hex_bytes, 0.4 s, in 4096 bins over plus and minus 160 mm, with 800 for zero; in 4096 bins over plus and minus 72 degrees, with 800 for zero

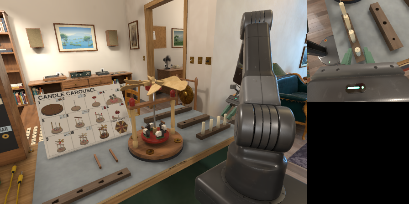R 398 373 855, -64 74 -20, -30 0 96, 35. Base. Camera 1319, -1 31 95, 100 4 0

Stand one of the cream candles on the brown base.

7FC7FF869802803801FFF800800800
